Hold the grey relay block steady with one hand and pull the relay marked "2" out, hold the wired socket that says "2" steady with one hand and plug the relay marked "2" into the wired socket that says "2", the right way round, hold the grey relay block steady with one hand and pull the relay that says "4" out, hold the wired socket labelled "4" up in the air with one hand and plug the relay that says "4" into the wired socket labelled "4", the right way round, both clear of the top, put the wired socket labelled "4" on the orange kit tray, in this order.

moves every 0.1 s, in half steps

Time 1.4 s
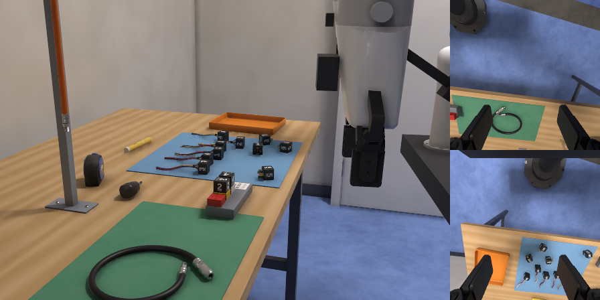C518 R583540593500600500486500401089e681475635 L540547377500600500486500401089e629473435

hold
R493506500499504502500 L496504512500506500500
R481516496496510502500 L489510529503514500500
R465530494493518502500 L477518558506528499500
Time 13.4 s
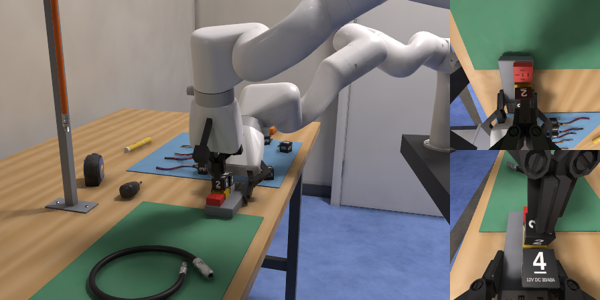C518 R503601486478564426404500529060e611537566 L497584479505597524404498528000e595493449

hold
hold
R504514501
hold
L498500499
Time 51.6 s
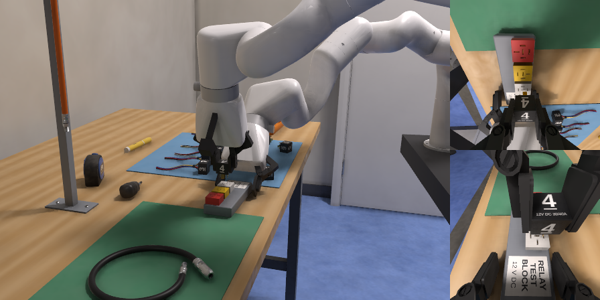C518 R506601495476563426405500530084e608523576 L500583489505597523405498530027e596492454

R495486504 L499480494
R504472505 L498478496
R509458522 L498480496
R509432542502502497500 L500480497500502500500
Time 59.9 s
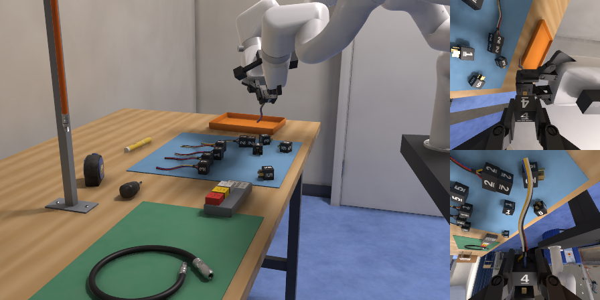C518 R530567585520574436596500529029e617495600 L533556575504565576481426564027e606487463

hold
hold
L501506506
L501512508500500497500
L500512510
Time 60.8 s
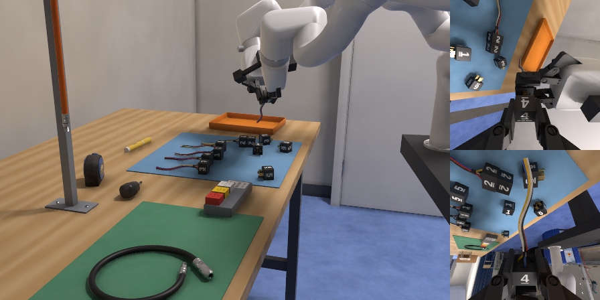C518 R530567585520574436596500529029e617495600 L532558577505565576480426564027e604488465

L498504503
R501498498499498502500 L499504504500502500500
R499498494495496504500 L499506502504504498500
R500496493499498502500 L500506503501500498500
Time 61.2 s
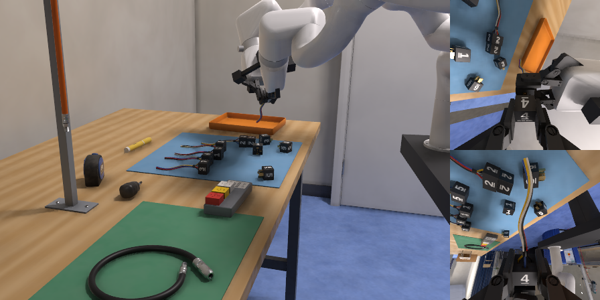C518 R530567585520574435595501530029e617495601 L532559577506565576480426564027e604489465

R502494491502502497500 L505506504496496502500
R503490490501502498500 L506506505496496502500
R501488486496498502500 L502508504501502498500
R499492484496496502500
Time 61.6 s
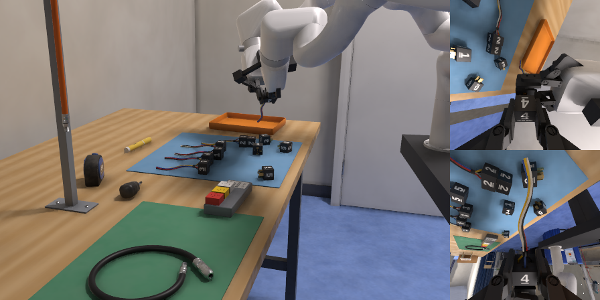C518 R530567585519574436596500529029e617494600 L532558577504566575480427565027e604489465

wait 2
L505510506
hold
R502490484496496502500 L505512506500502497500
R501486478491492506500 L505516506504506495500
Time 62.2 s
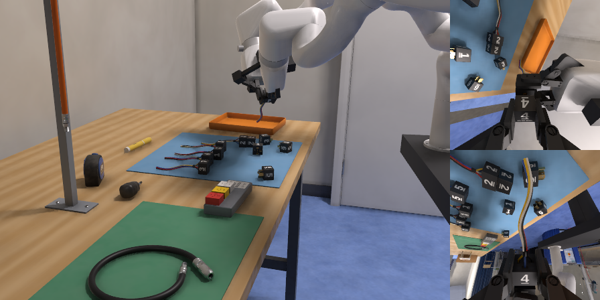C518 R530567585520574436595500530029e617495600 L532558577506565576480426564027e604489465

R501484478493494502500 L507518508500502497500
R503486480502502497500 L510518510492494501500
hold
R500484480494496505500 L506518509502504497500
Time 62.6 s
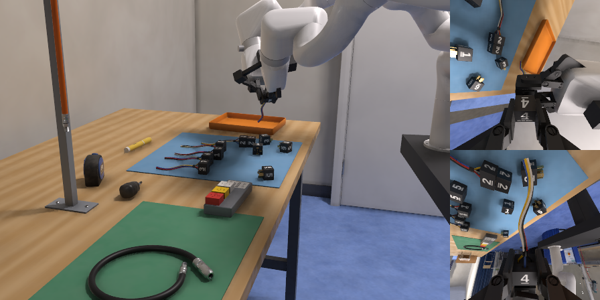C518 R530566585520575436596499529029e617494600 L532558577504567574479428566027e605488466

hold
R500486480498500499500 L507520510496498499500
L509514512
R501482481494494505500 L507516510502504497500
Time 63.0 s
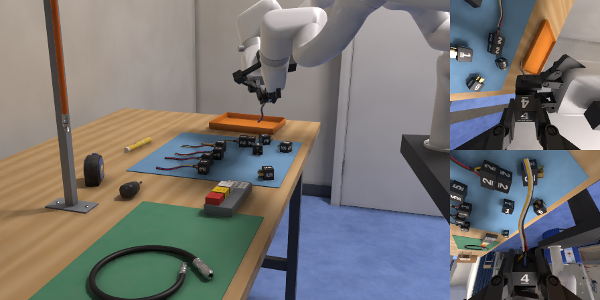C518 R530566585520574436596499529029e617494600 L532559578504566575479428566027e605488466

R498488479492492504500
R500488480500500497500 L506522509496498499500
R501480481501502498500
R501482481494494505500 L507516510501504498500
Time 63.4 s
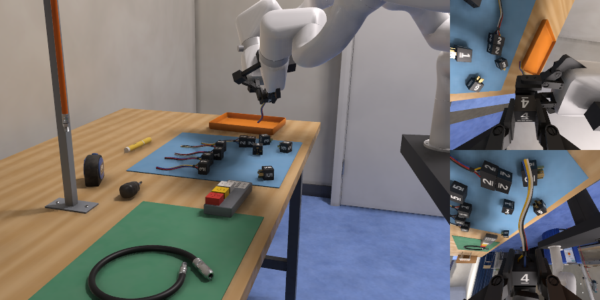C518 R530566585520574436596499529029e617494600 L532559578504567574479428566027e604489466

hold
R500488480498500499500e504498488 L507520508496498499500
R503482482 L509514512493494502500
R501484481493494502500 L507518510502502497500
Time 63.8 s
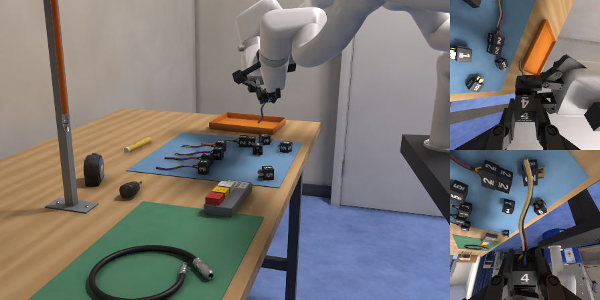C518 R530566585520574436596500529029e617495600 L532559578504567574479428566027e604489466

R498488479492492504500
R500486480498500499500 L506520509496498499500
R501480481 L509514512493496502500
R501484481494496505500 L507518510502504497500
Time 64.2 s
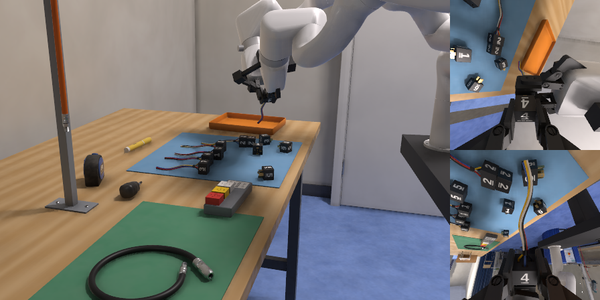C518 R530566585520574436596499530029e617495600 L532559578504566575479427566027e604489466

hold
R501486478498500499500 L507520510496498499500
R501480481
R500482480493494502500 L506518509502502497500
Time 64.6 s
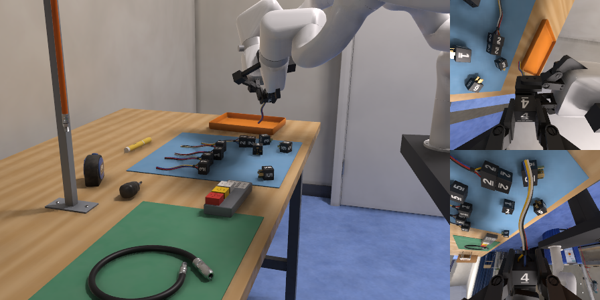C518 R530566585520574436596500529029e617495600 L532559578504567574479428566027e604489467

hold
R500486480500500500500 L506522509496498499500
R503480482500502500500 L509514512493496502500
R500482480492494504500 L506518509502504497500
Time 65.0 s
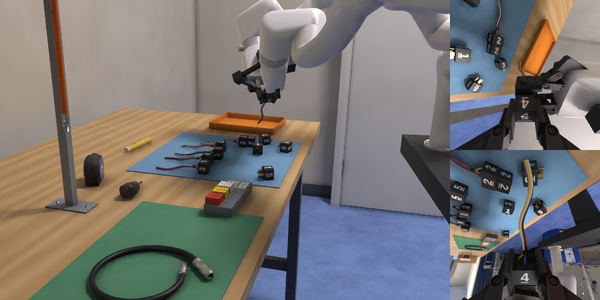C518 R530566585520575436596500529029e617494600 L532559578504567575479428566027e604489467

hold
R500486480498500499500 L506520509496498499500
hold
R501484481494494505500 L506518509501502498500
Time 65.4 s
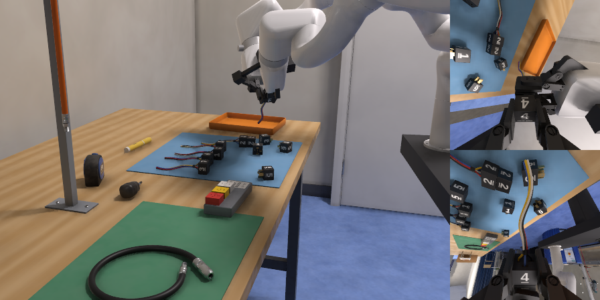C518 R530566585520574436596500529029e617495600 L532559579504567574479428566027e604489467

R501490478492492504500
R503486480500500497500 L508522509497498500500
R501480481501502498500 L509514512
R500484480492494504500 L506518509502504497500
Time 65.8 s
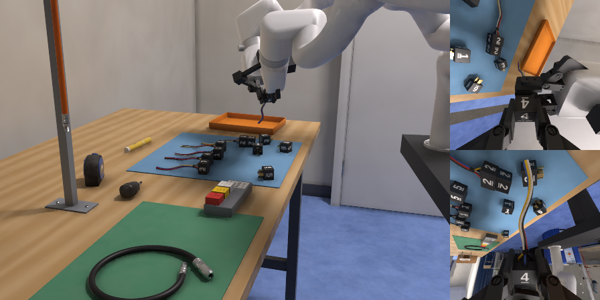C518 R530566585520575436596499529029e617495600 L532559579504566575479427566027e604489467

hold
R501486478498500499500 L507520510496498499500
hold
R500484480495494504500 L506518509502504497500
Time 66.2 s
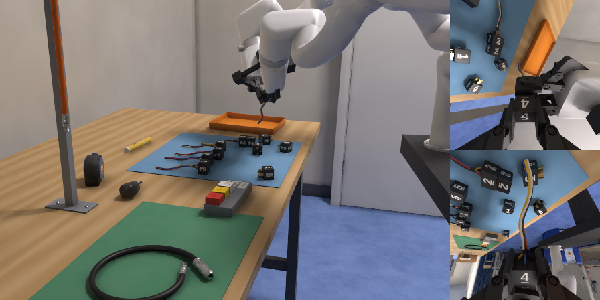C518 R530566585520574436596500529029e617495600 L532559579504567574479428566027e604489467

R499490477489490505500 L504524505508508493500
R501488478493496502500 L505522506502502497500
R502484487498500499500 L507512510497498500500
R499492494501502498500 L504508508496498502500
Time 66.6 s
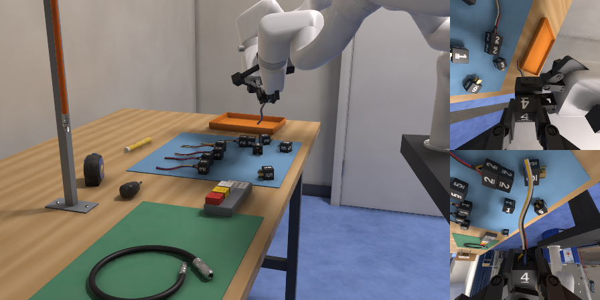C518 R530566585520574435595501531029e617495600 L532560579506565576480426565027e603490466

R498502499501502498500 L499508504499498502500
R500506507503502500500 L500500503
R499506512 L498496503
L497496500499498502500
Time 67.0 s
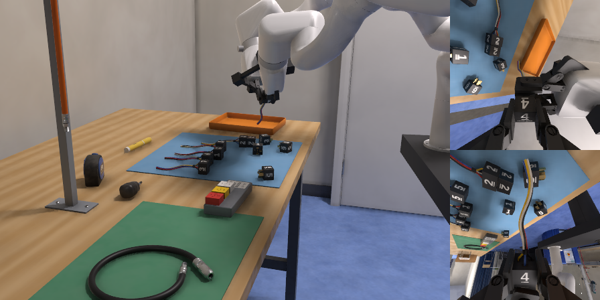C518 R530567585520574436595500530029e617495600 L532560579505565576480427565027e603490467

R498506509503504500500
hold
hold
R500502503501502498500 L498496499498502496518
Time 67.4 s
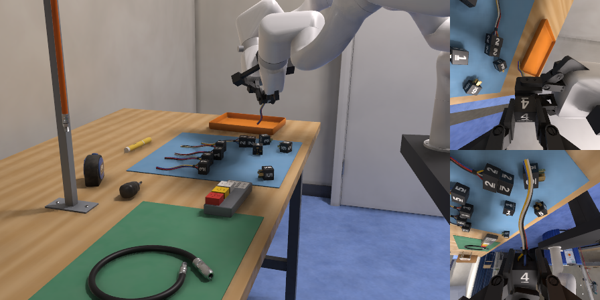C518 R530567585519574436596500530029e617495600 L531560579505566575480427565027e603490467

R500498500501500498500 L501494496493504492500
R501496496 L502486484
R500498497 L504476471495500496540
R500506517505496504500 L502454450498500499540
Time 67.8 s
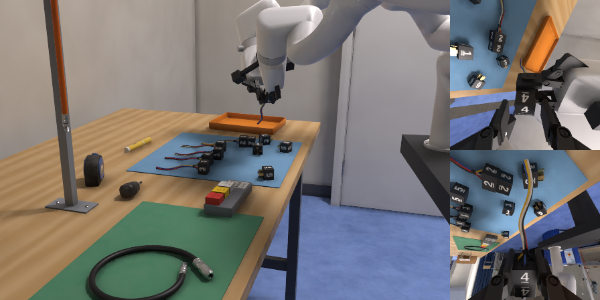C518 R530567585520575437596500530029e617495600 L532558577508568573478430568053e604489466

R496514539511490508500 L506442435500500500536
R495520564519484514500 L513434425
R492524581527480517500 L520432425
R491528590530478520500e498504493 L522438427
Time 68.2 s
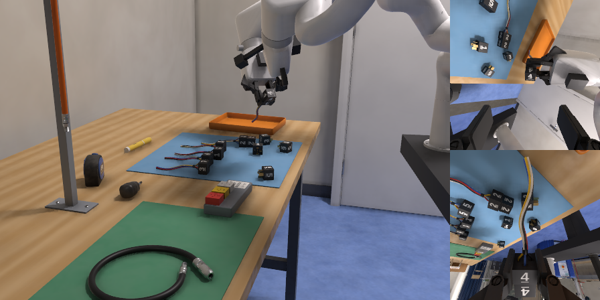C518 R529570594519581445593503537029e616496601 L533547565508568573478429567089e613480458

R491528590530476520500e498504489 L518444431
R492530588530476520500 L516458447
R490530592530478520500 L512472464
R490528592530478520500 L507486480
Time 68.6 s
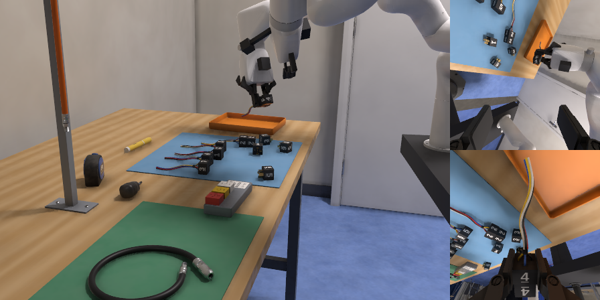C518 R527576614514594468584506554029e616496599 L537536552508568573478429568089e622475454

R491530590532476521500
R491528590532476521500
R491530593532478521500
R491538590530478520500
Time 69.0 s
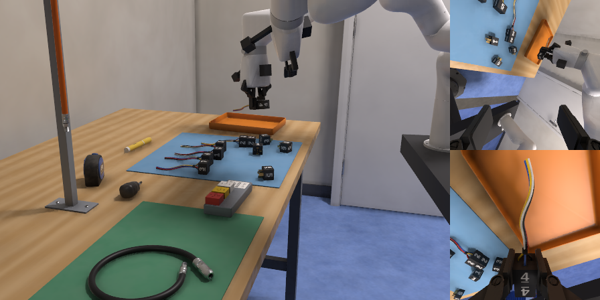C518 R525582633504599489573504568029e617495598 L537536551508568573478430568089e622475453

R491550580529480518500
R494566555521486513500e488518486
R498574530511492508500
R500562507
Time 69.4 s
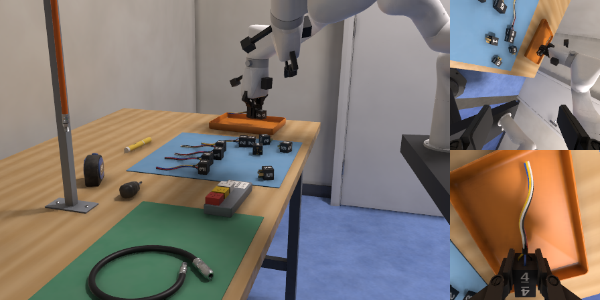C518 R524594644496600503566500575029e615498596 L537536551508568573478430568089e622475453

R500540503
R498524499
R500522500 L500500500
R501514498
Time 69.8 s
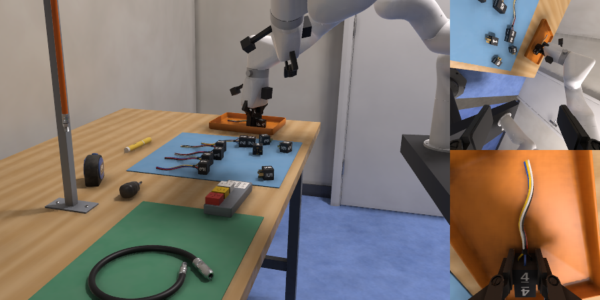C518 R524601645495600504565500576029e613500596 L537536551508568573478430568089e622475453

R500504500500500500521
hold
hold
hold
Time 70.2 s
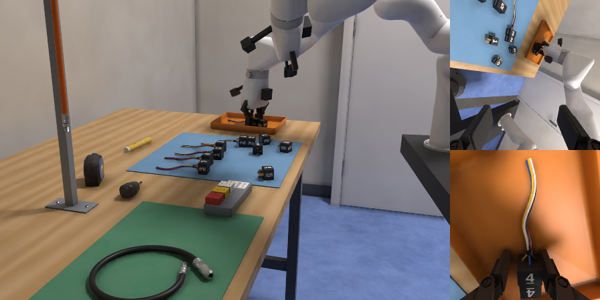C518 R524601645495600504565500576050e613500596 L537536551508568573478430568089e622475453

hold
hold
R500480500
R501456498500500500539
R507422498
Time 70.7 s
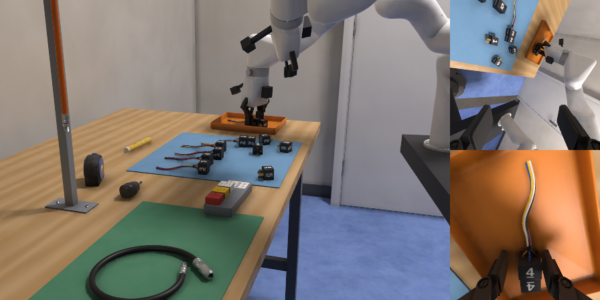C518 R524597645495600504565500576051e615498596 L537536551508568573478430568089e622475453

R518408496
R536402492
R551408488e563442489
R562416483
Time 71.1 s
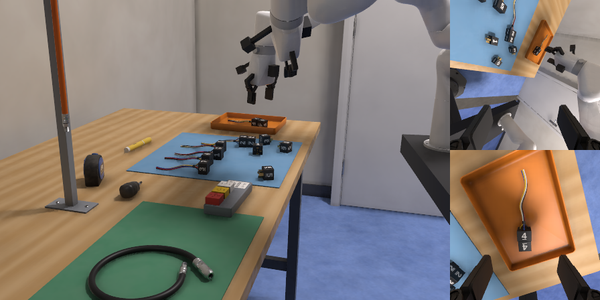C518 R530579643495600504565501576089e625488595 L537536551508568573478430568089e622475453

R561426485
R550444489
R536462492
R519480494
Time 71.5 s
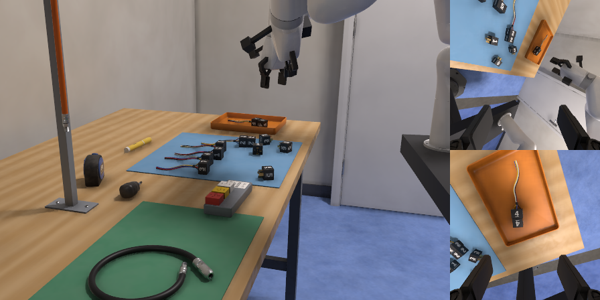C518 R540567641495600504565501576089e637479596 L537536551508568573478430568089e622475453

hold
hold
hold
hold
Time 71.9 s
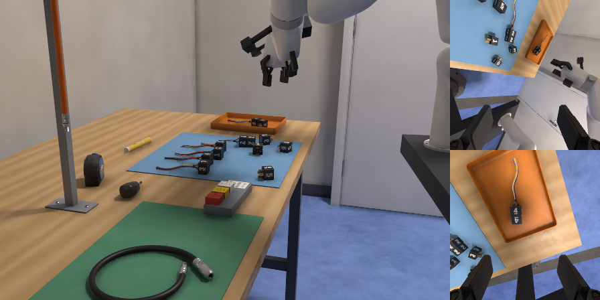C518 R541566641495600504565500576089e638479596 L537536551508568573478430568089e622475453

hold
hold
hold
hold
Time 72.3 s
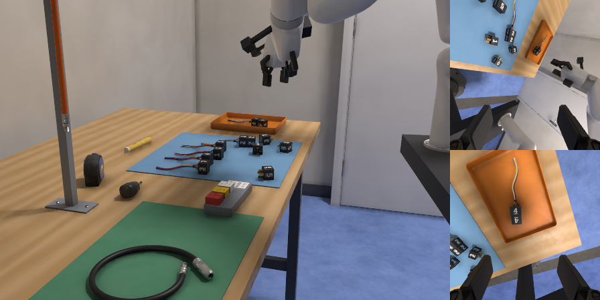C518 R541566641495600504565500576089e638479596 L537536551508568573478430568089e622475453

hold
hold
hold
hold
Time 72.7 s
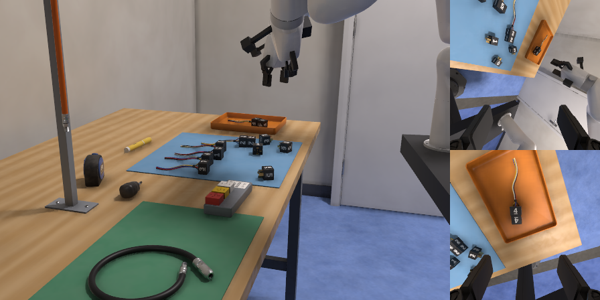C518 R541566641495600504565500576089e638479596 L537536551508568573478430568089e622475453

done
